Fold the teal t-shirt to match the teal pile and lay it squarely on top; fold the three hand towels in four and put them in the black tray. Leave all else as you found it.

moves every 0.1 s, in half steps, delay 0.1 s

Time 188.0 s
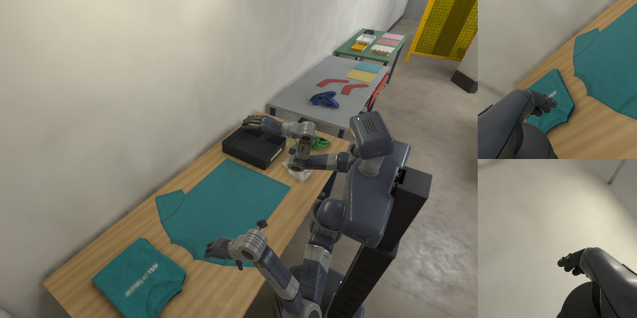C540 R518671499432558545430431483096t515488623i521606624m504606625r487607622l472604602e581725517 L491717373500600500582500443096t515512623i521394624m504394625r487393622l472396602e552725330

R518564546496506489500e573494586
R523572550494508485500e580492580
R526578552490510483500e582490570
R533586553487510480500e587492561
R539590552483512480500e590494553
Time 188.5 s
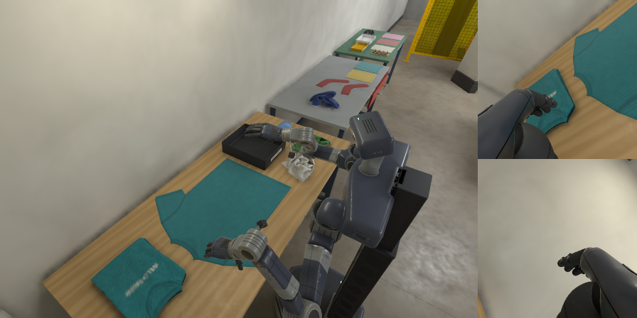C540 R523690512443567547421439491096t515488623i521606624m504606625r487607622l472604602e602724540 L491717373500600500582500443096t515512623i521394624m504394625r487393622l472396602e552725330

R545594554481514478500e593492546
R551594551480514477500e593492536
R556594545478516479500e591494526
R561592541477518480500e587490518
R565586537476518479500e583492513
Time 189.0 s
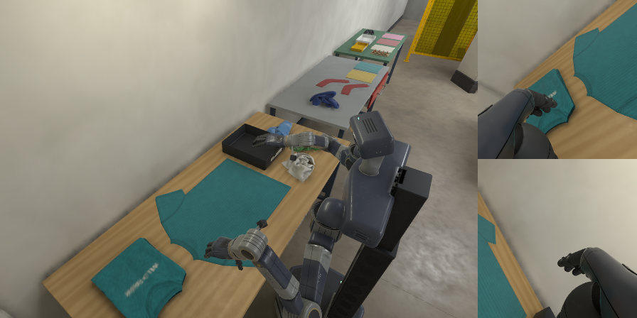C540 R537717525464585539411456512096t515488623i521606624m504606625r487607622l472604602e628722551 L491717373500600500582500443096t515512623i521394624m504394625r487393622l472396602e552725330

R566580532474520481500e578492506
R566576525476520482500e572492502
R564570518476518482500e567494498
R563560513476518485500e562494494
R558554509478518489500e554494491
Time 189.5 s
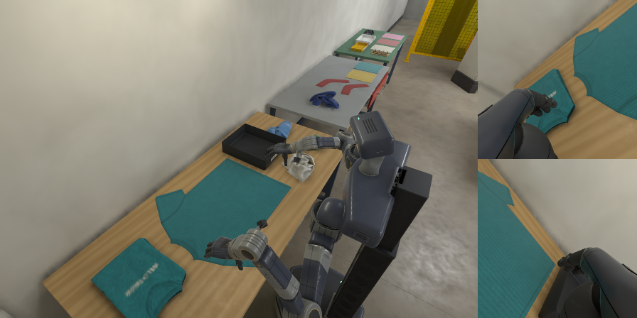C540 R554739532484596524409476534096t515488623i521606624m504606625r487607622l472604602e650721552 L491717373500600500582500443096t515512623i521394624m504394625r487393622l472396602e552725330

R554548505481518488500e548494493
R549538502483516490500e539494492
R541532499486512492500e534496491
R533526500488510493500e528496493
R526518499489508494500e519496494
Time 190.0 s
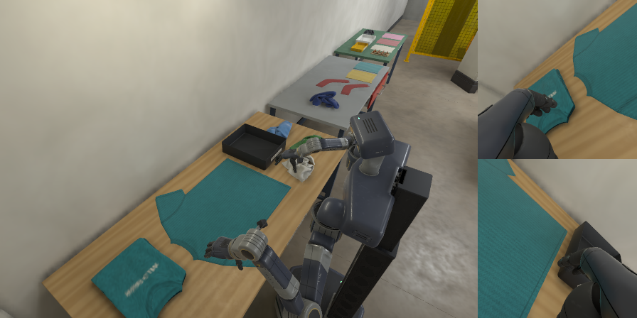C540 R570753533497600506415494552096t515488623i521606624m504606625r487607622l472604602e664720550 L491717373500600500582500443096t515512623i521394624m504394625r487393622l472396602e552725330

R518512499492506497500e514498495
R511506498e507498498
R506502499500502500500
hold
hold
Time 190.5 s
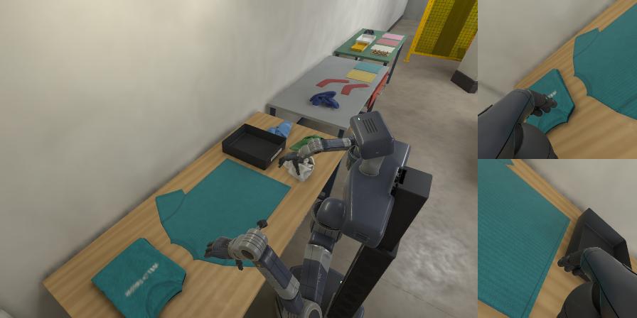C540 R574757532500600500418500557096t515488623i521606624m504606625r487607622l472604602e667719548 L492717373500600500582500443096t515512623i521394624m504394625r487393622l472396602e552725330

hold
hold
R504500498
hold
R504498501
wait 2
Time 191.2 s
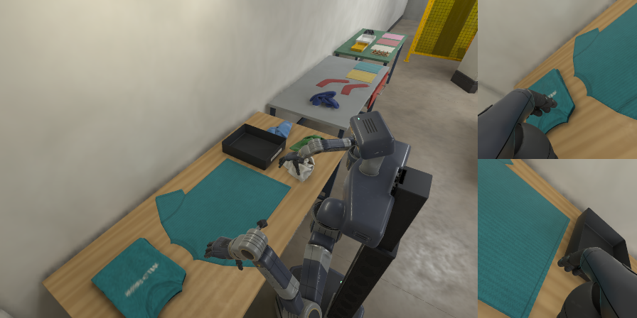C540 R574757532500600500418500557096t515488623i521606624m504606625r487607622l472604602e668719548 L491717373500600500582500443096t515512623i521394624m504394625r487393622l472396602e552725330

hold
R501502498t500503501i500498501m500499500r500498500l500499501 L512514517500496500500t500497501i500502501m500501500r500502500l500501501
R500506500t500509502i500495501m500497500r500496500l500497501 L523530535500492500500t500491502i500505501m500503500r500504500l500503501
R500508500t500503501i500499500m500499500l500498501 L531540546500490500500t500497501i500501500m500501500l500502501
R502508501t500512503i500493502m500494501r500496500l500497502 L534542551500488500500t500488503i500507502m500506501r500504500l500503502
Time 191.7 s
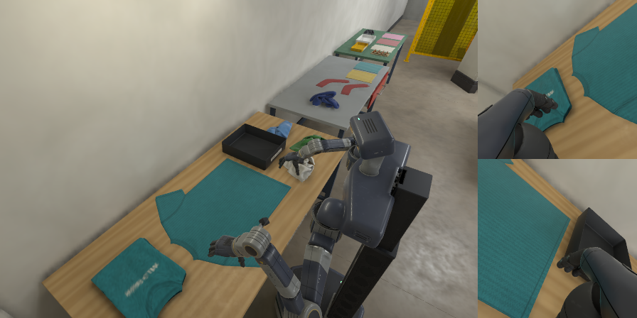C540 R574757532500600500418500557094t515494625i521602625m504604625r488603622l472602603e667720548 L495722378500600500585500447094t515506625i521398625m504396625r488396622l472398603e553728331

R500510503t500500499i500498500m500497500l500501500 L536546555500488500500t500500499i500502500m500503500l500499500
R499510502t500503501i500496501m500499500r500495500l500496502 L539550557500488500500t500497501i500504501m500501500r500505500l500504502e514536515
R500510500t500514501i500492501m500497500 L541554561500488500500t500486501i500508501m500503500e514536518
R500510500t500502499i500497499m500496499r500495500l500498501 L543556563500486500500t500498499i500503499m500504499r500505500l500502501e507538523
R499510502500500500500t500497498m500496500 L543556565500486500500t500503498m500504500e502538527
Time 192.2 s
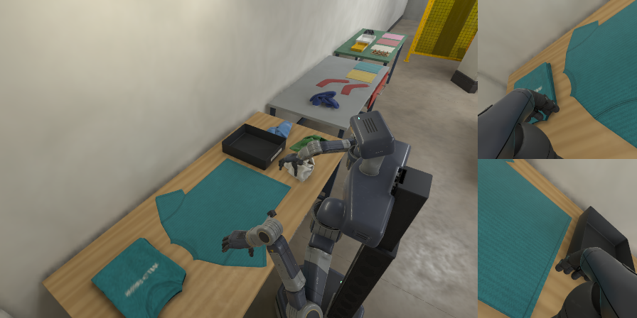C540 R573760533500600500418500557077t515505627i521594627m504600626r488597622l472598605e668721548 L505736394500600500591500458077t515495627i521406627m504400626r488402622l472402605e556739335

R499512502t500494498i500500499m500495500r500495500l500496502 L543556565500486500500t500506498i500500499m500505500r500505500l500504502e497536530
R499512502t500501499i500497500m500495500l501495502 L542556564500486500500t500499499i500503500m500505500l501505502e493536532
R499510502t500505500i500494500m500495500r500495500 L542556564500486500500t500495500i500506500m500505500r500505500e489534534
R500510500t500505500m500495500l500498501 L541554561500486500500t500495500m500505500l500502501e487530538
R500510500t500507500i500497500m500498500r500496500l500495502 L538550559502486501500t500491500i500504500m500503500r500505500l500505502e484528538
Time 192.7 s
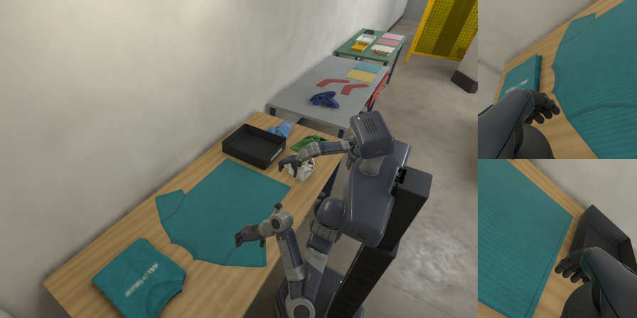C540 R573764533500600500418500557073t515503624i521590625m504592625r488590622l473594607e667723547 L516752412500600500596500471073t515497624i521410625m504408625r488410622l473406607e556749344

R500508500t501520499i500491500m500494499r500497500 L536548555502488501500t501479499i500510500m500506500r500503500
R500508500t500503500i500496500m500495500r500496500 L534546551500488500500t500497500i500504500r500504500
R500508500t500499500i500499500m500499500l500497500 L529540545500490500500t500501500i500502500m500502500r500502500l500503500
R500506500t499493500i500501500m500498500l499500500 L525534537500492500500t499508500i500498500m500502500l499500500
Rm500498500l500501499 L517518520l500499499
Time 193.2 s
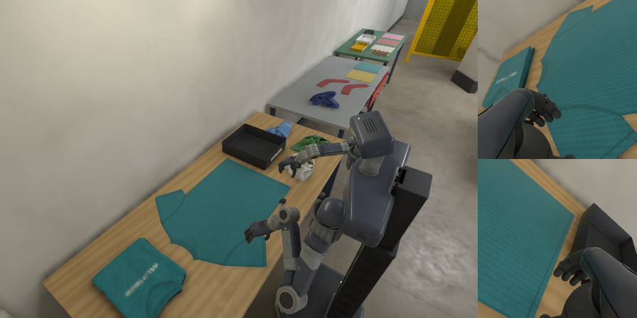C540 R572766534500600500418500557059t515511624i521584625m504587625r488585622l473587610e668724547 L525765427500600500598500482057t515488624i521417625m504414625r488415622l473413610e551756355

R501500498l500499500 L506506505500498500500l500501500
Rl500499500 Ll500501500
hold
hold
hold
R498522496t500503500i500498500r500497500l500497500 L500522497500496500500t500497500i500502500m500501500r500503500l500503500
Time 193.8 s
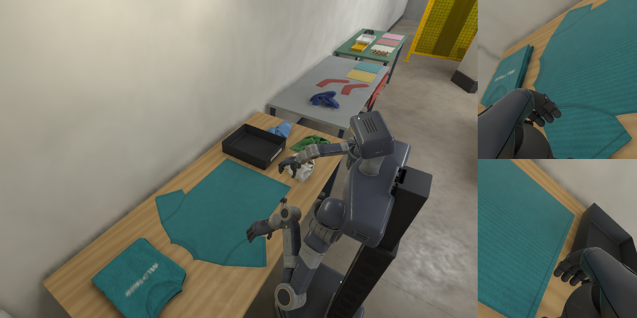C540 R572767534500600500418500557060t515509624i521584625m504584625r488585622l472587609e668725547 L527767428500600500599500483060t515491624i521416625m504416625r488415622l472413609e551758358

R496546492t501512500i500494500m500497500r500494500l500494500 L500546497500490500500t501490500i500505500m500503500r500505500l500505500
R496554492t500505500i500495500m500495500 L500554497500488500500t500497500i500501500m500501500
R498554493500500500500t500504500i500495500m500495500r500495500l500495500e497520490 L500554497500490500500t501488499i500507500m500504500r500504500l500504500
R499554494t500502500i500496500m500495500r500496500l500496500 L500554497500490500500t499500500i500503500
R500552497t500502500m500495500 L501554498500490500500t500494500i500504500
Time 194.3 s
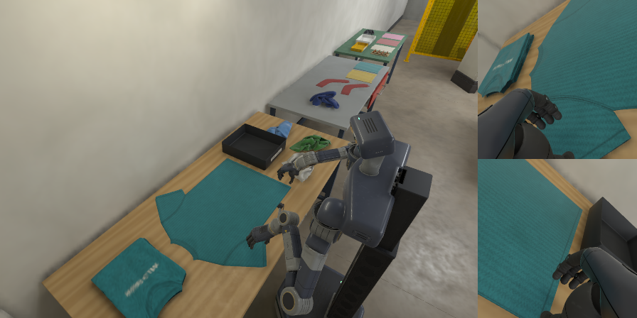C540 R571779532500600500418500557047t515517624i521578625m504579625r488578622l472580609e667730544 L526779428500600500600500492045t516481624i521422625m504419625r488420622l472419609e555757353

R500552497t500506499i500496500m500499500 L501552498t499504501i500499500m500503500
R501550498t500501500i500499500m500498500 L501548498t500503500m500502500e488480483
R501530498500500500500t500507500i500496500m500498500 L502530497i500499500e484482488
R501508498t500498500i500501500m500499500 L501510498e492492497
Rt500497500
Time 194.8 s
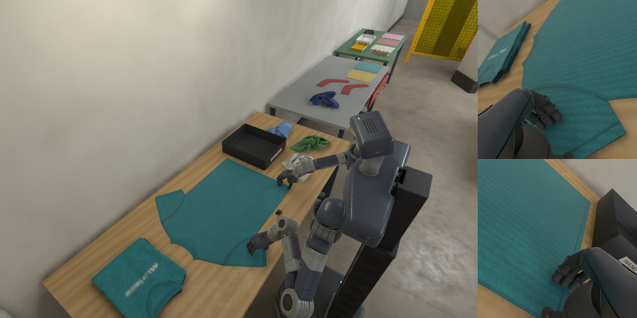C540 R571791532500600500418500557036t515523624i521573625m504575625r488576622l472578609e668736541 L526791428500600500600500495047t515484624i521422625m504422625r488421622l472420609e555753349

hold
hold
hold
L502498497
R500498500
hold
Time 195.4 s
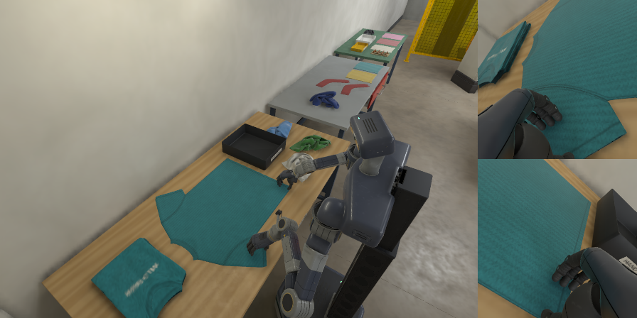C540 R571791532500600500418500557041t515519624i521575625m504575625r488576622l472578609e668736541 L526791428500600500600500495047t515484624i521422625m504422625r488421622l472420609e555753349

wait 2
R501502498 L501502498
R501504498 L501504498
R501506498 L501506498
R501506498 L501506498
R501506498 L501506498
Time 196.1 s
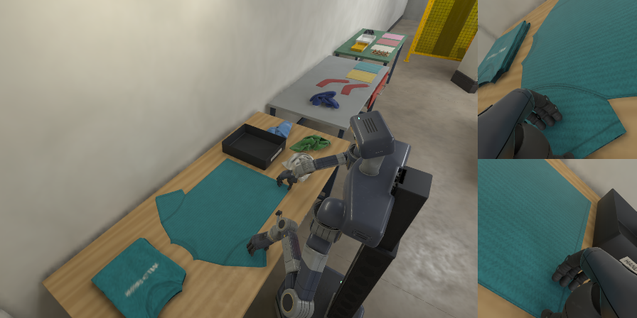C540 R571792532500600500418500557041t515519624i521575625m504575625r488576622l472578609e668737540 L526791428500600500600500495047t515484624i521422625m504422625r488421622l472420609e555753348

R501506498 L501506498
hold
hold
hold
R501502498 L503504500
R501504498 L503506500i500501500
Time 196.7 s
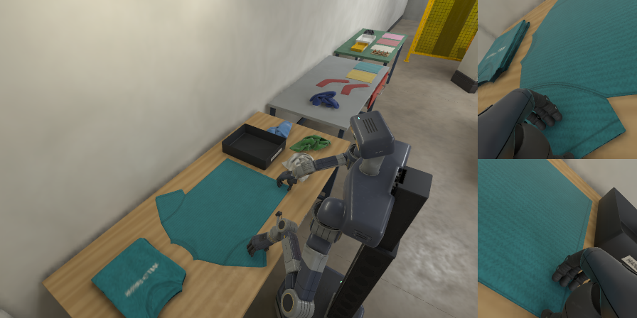C540 R571793532500600500418500557041t515519624i521575625m504575625r488576622l472578609e668737540 L526793428500600500600500495047t515484624i521422625m504422625r488421622l472420609e555752348

R501504498
L501506498
hold
Lm499500500
Rr500497500l500497500 Lr500503500l500503500
R500504500500500500500t500507499i500497499m500499500r500494500l500494500 L500504500499500502500t501492500i500504500m500502500r500506500l500506500
R500504500502500501500t501516498i500492499m500497500 L498504499t501482497i500509499m500504499
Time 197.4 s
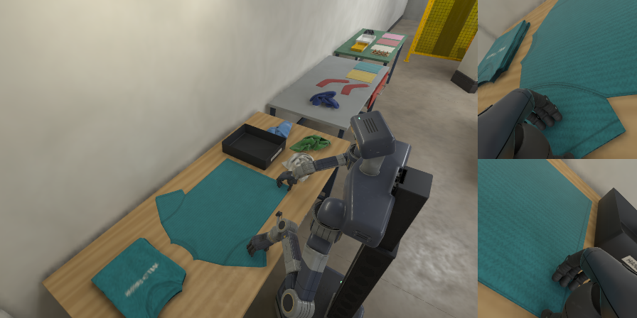C540 R570793532500600500418500557041t515519624i521575625m504575625r488575622l472577609e668738540 L526793428500600500600500495047t515484624i521422625m504422625r488422622l472421609e555752348

R500502500t502526494i500487498m500494499 L498504499t502470492i500516497m501508498r500504500
R499502502t503531489i500482496m500490498r500497500l501497500 L496504499t503468489i500518496m500511498r500504500l500504500
R499502502t502520492m500491498r500495500l501495500 L496502499502500501500t502482494m500509499r500506500l500505500
R499500502t500504500i500494499m500494500r500493500l500494500 L498500499t500498501i500506499m500506500r500507500l500507500
Rt499496503i499496500m500498501l500495500 L498500499t499505504i500503500m500503501r500507500l500507500
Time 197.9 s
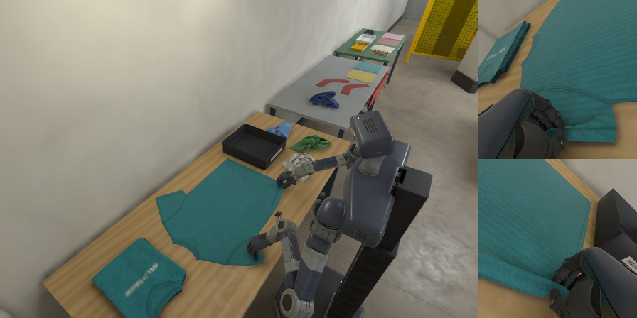C540 R570794533499600501418499557002t517546618i521562623m504565623r488568622l473570609e668738540 L525794428499600500600501495001t517453617i521438623m504434623r488430622l472429609e554752348

R497500500t499495503i499497500r500496500l500496500 L497500500t499507504i500502501m500501501
Rt499494502i500500501r500499500l500499500 L497500500t499508503i500499501m500499501r500501500l501501500
R497502500t499491503i500503501m500501501r500502500l500502500 L496500499t499511503i500497501m500498501r500498500l501498500
R499500502t499489503i501505501r500503500l500503500 Lt499513504i500495501m500498501r500497500l500497500
R499500502t499493502i500503501m500500501r500501500l500501500 L496502499t499509503m500498501r500501500l500501500
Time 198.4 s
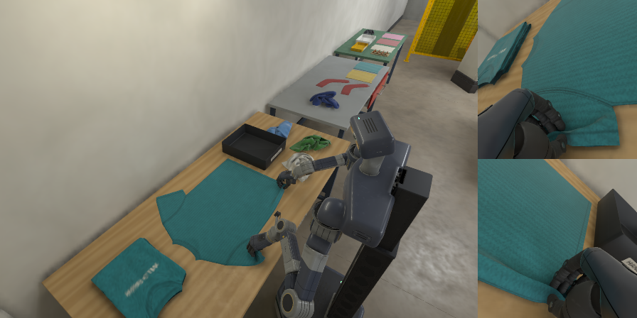C540 R569794533499600501418499557009t516538622i521560624m504563624r488563622l472565609e667738540 L524793428498600500600502495009t516461621i521439624m504436624r488436622l473434609e554752348

R499502502t500500501i500501501m500501501r500496500l500495500 L496502499t500500501i500500501m500499501r500505500l500504500
R496502502t501508498i500497500m499500500l500495500 L496502499t501491498i500504499m500501500
Rt502516495i500493498m500498499r500496500 L496504499t502481493i499510497m500505498
R498502503t502523491i500489496m500495498l500498500 L496502499t503472487i499515494m500508497l500502500
R495502504t503528485i499484493m501492497 L494500498t503474486i499515494m500508497r500501500
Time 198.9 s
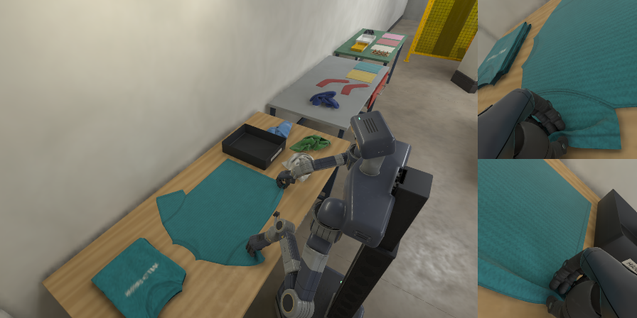C540 R568794534499600501418499557009t516537623i521560624m504563624r488561622l472562609e666738540 L523793428498600500600502495009t516462622i521439624m504437624r488439622l473437609e554752348

R495500504t503527485i499484493m500492497r500499500 L493500500t504476487i500516494m500507498l500502500
Ri499483493r500498500l500499500 Lt504476487r500502500
Rt504527485m500492497 Lt504476486i499518493m501506498r500502500l500502500
Ri500482493r500498500l500498500 Lt503475486i498519493m501507498r500503500l500503500
Rt504528484i500481492m501492497 L501502498
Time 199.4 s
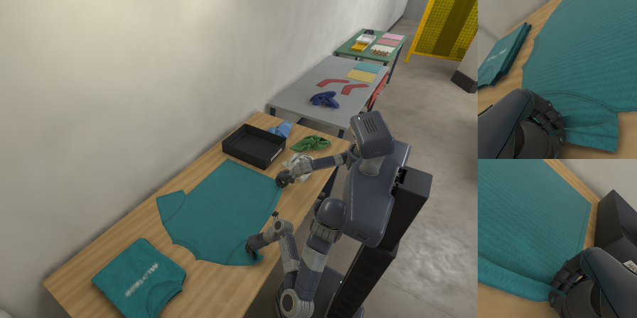C540 R567794534499600501418499557001t516544621i520559624m504560623r488558622l472560609e665738541 L521793428498600500600502495000t516454620i521440624m504442623r488442622l472440609e554752348

Rm501491497r500498500 Li499520492r500502500l500502500
Ri499480492l500499500 Lt504474485i499521492m500508497r500502500l500502500
hold
Rt503529484l500499500 Lt504473485r500502500
Rt503530483i496480492m500491496r500498500 Lt502472484i495521491m500508496l500501500
Rm500490496l501499500 Ll500501500
